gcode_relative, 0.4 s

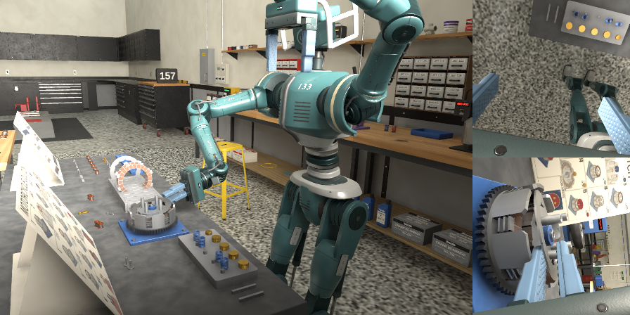R 566 -9 967, 94 26 -22, 21 6 97, 13. L 435 408 1361, 0 0 -100, 0 -100 0, 110. Base. Camera 878 1043 1355, -45 -86 -23, -89 46 1

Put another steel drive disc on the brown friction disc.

T1 G91 G1 X-12.0 Y-3.4 Z2.7
